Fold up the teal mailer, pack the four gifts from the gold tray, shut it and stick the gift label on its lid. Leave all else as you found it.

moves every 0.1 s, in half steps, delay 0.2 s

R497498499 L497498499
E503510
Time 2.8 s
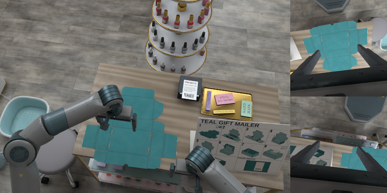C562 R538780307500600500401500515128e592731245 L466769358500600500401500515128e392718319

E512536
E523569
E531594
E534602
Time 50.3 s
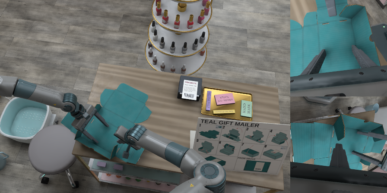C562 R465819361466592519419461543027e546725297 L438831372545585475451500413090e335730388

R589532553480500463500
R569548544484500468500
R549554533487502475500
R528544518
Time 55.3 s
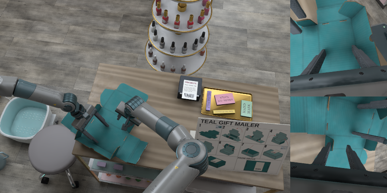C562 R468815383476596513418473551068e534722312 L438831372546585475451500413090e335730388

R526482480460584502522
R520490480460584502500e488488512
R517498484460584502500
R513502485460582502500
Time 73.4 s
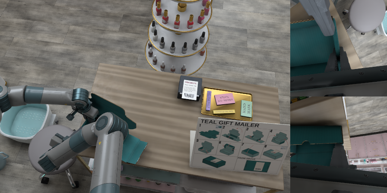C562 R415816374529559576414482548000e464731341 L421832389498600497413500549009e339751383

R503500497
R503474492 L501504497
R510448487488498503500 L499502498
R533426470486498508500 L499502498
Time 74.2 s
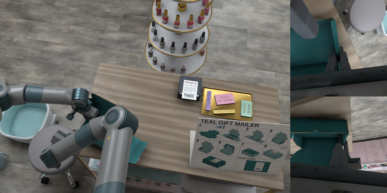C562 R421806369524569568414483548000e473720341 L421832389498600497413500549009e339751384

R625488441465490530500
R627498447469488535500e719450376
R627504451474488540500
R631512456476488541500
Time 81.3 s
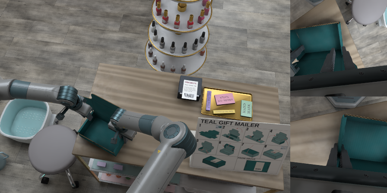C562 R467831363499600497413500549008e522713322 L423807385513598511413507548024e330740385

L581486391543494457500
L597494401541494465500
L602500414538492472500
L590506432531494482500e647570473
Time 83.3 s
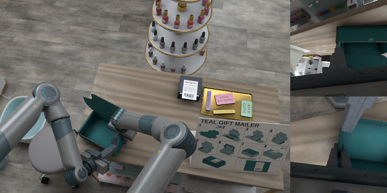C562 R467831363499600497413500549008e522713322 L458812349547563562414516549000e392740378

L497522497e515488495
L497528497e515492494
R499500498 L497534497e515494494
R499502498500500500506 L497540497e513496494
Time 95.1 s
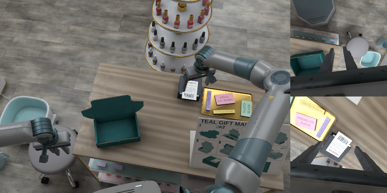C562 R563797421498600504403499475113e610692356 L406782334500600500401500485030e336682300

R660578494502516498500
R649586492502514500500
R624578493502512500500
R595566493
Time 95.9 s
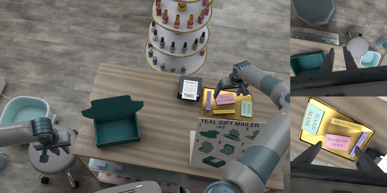C562 R602819421498600506401499488113e621705346 L407782334500600500401500485030e336682300

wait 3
R498496498
R495496497
hold
hold
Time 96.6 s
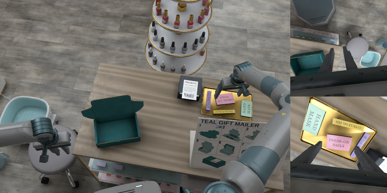C562 R602819421499600507401500489113e621706346 L406782334500600500401500485030e336682300

hold
hold
R499516496502502500500
R499534494
R499548494
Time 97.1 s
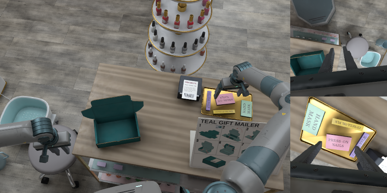C562 R602819420499600507401500489113e621706346 L406782334500600500401500485030e336682300

R499548496500502498500
R499544496
R498536498
R501524496
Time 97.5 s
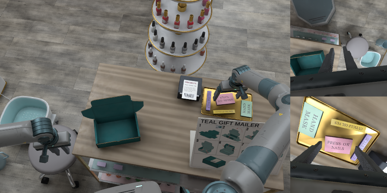C562 R602827420499600507400500490113e619710347 L406782334500600500401500485030e336682300

hold
hold
R498500498500500500479
hold
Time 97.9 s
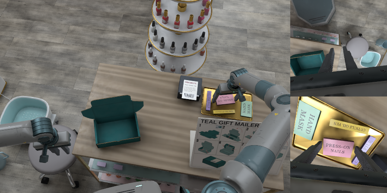C562 R602831420500600507400500490113e618712348 L406782334500600500401500485030e336682300

hold
hold
R498494498
R498476498500500500493
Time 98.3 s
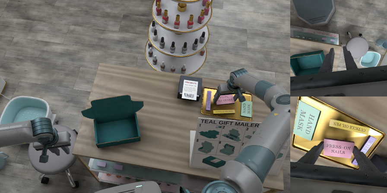C562 R602831420500600507400500491098e618713348 L406782334500600500401500485030e336682300

R498454498
R496428499e514456491
R492412498
R490412500
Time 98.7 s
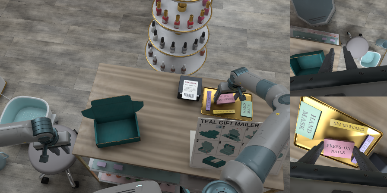C562 R602826420500600507400500490098e620709347 L406782334500600500401500485030e336682300

R485422501
R490448500
hold
hold
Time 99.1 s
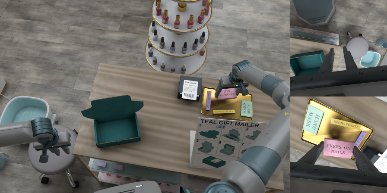C562 R600814420500600507400500490098e622703345 L406782334500600500401500485030e336681300

hold
R498496498
hold
R485490493
R460478484
R424468472502498500500
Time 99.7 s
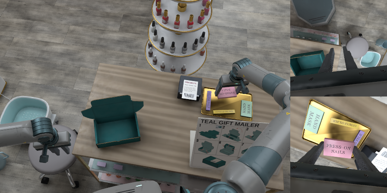C562 R600812420500600507400500491098e623702345 L406782334500600500401500485030e336681300

R388462461
R358462455e479474524
R342470455500498502500e459478541
R334476456498496502500
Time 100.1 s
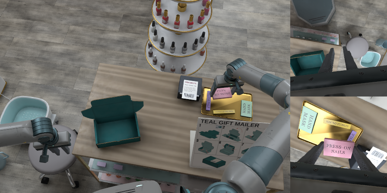C562 R590808417500600508400501490098e623699344 L407782334500600500401500485030e336681300

R331484457
R332490451
R334496443500496500500e422498562
R341500431e418500559
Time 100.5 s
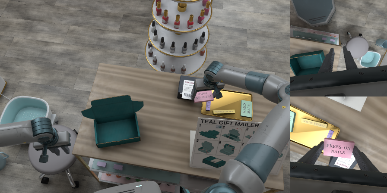C562 R564804410500600507401500489098e616696351 L406782334500600500401500485030e336681300

R345504419e417502556
R351508410500498502500e411512553
R352512406500496502500e403516554
R349512412
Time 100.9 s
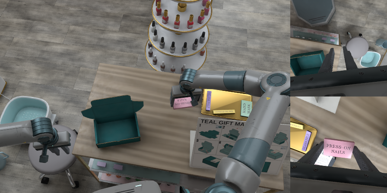C562 R537804401500600508401501487098e604696361 L406782334500600500401500485030e336681300

R344512423
R339510440500498502500
R333508458500496502500e348526546
R331508469e341524539
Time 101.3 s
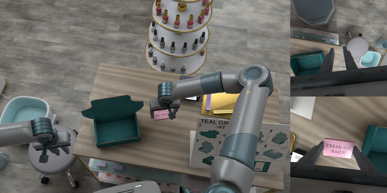C562 R513807387500600508401501486098e587699369 L406782334500600500401500485030e336682300

R327506479e335522529
R330510483500498502500
R337514489
R360532494
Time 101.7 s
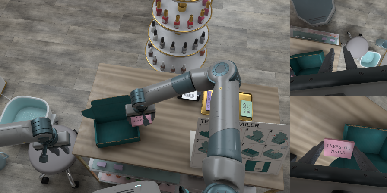C562 R485808381499600507401501484098e562702376 L406782334500600500401500485030e336682300

R394558499502498502500
R433582500
R467594501
R490588500
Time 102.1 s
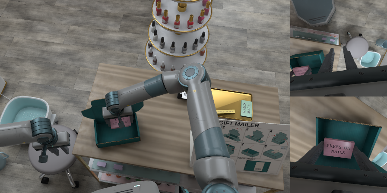C562 R461813380500600506401501484098e538709377 L406782334500600500401500485030e336681300

R500570500
R502546498502500500510
R502524498502500500509
hold
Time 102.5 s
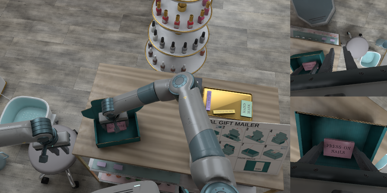C562 R457828380499600507401500483098e532719374 L406782334500600500401500485030e336681300

hold
hold
hold
hold
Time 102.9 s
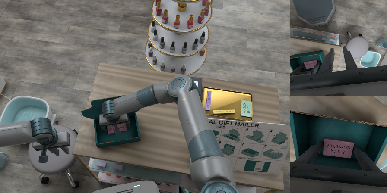C562 R457831380499600508401500483107e532722374 L406782334500600500401500485030e336681300

hold
R506498499
hold
hold
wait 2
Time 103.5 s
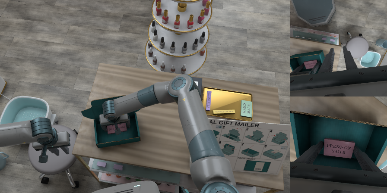C562 R457831380499600508401500483107e532722374 L406782334500600500401500485030e336681300

R502470498
R505438497
R514402493
R533386486498502500500e543422517
R576400489498518500500e576424516
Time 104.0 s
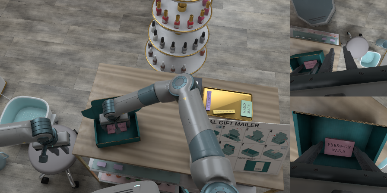C562 R457825380498600508401500483107e534716375 L406782334500600500401500485030e336681300

R619424496498536500500
R653454503498548500500
R667472512498554500495
R674484517498554500500
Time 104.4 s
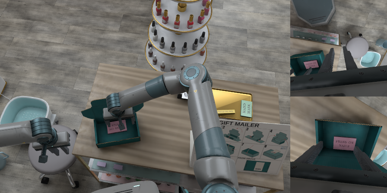C562 R467811379499600508400500491107e544707377 L406782334500600500401500485030e336681300

R675488522500554498500
R674490530500554498500e646482463
R670490539500556498500
R664488554498556500500
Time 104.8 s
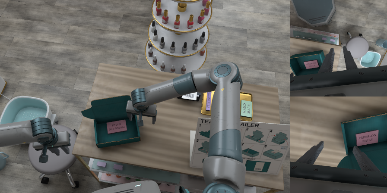C562 R494808382501600507402499521102e570704375 L406782334500600500401500485030e336681300

R660490568498558500500
R658490577500556500500
R655492579500556498500e585492452
R659494569500558498500e579492451
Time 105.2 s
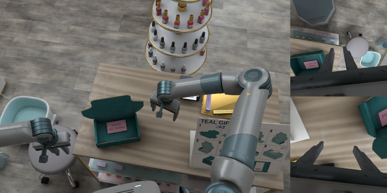C562 R524806392503600506416500554102e597701364 L406782334500600500401500485030e336681300

R664496558500558498500e573492452
R669500543500558498500
R671504533502558500500
R671510521500558500500
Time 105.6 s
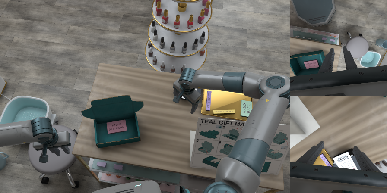C562 R547805402505600504434500576102e607700358 L406782334500600500401500485030e336681300

R673518515500558500500e560508445
R673522513500558498500
R673524511500558498500
R673528505500556498500
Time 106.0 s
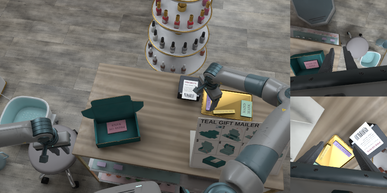C562 R574807407506600502462500593102e620701348 L406782334500600500401500485030e336682300

R671530500500552498500
R667536493502548498500e524518470
R658538488502544498500
R633534487502538498500
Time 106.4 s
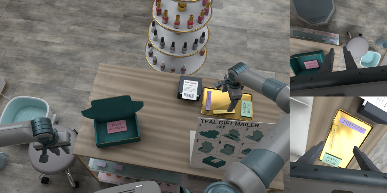C562 R606813409507600499497501600102e628704339 L406782334500600500401500485030e336682300

R603526486500530498500
R563514491
hold
hold
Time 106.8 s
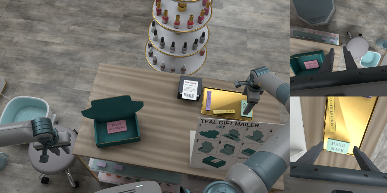C562 R626818407506600498516501599102e630706336 L407782334500600500401500485030e336681300

hold
hold
R498498498
hold
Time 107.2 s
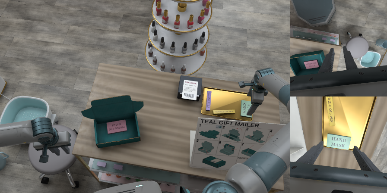C562 R630819407507600498520501598102e630707335 L406782334500600500401500485030e336681300

hold
R494496499
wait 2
R496498497
hold
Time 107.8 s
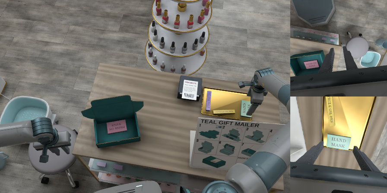C562 R629819407507600498520501598102e630707335 L406782334500600500401500485030e336681300

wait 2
R499516496502502500500
R502534492
R502546492
R501546496
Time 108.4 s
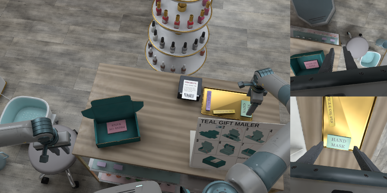C562 R629820407507600498520500598102e630707336 L406782334500600500401500485030e336681300

R500542498
R498536498
R500524498
hold
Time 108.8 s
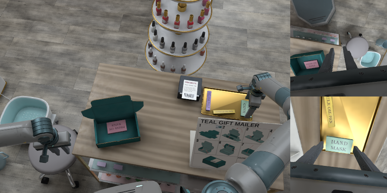C562 R629829406507600498521500598102e628712338 L406782334500600500401500485030e336681300

hold
R498496498500500500485
R498496498
hold
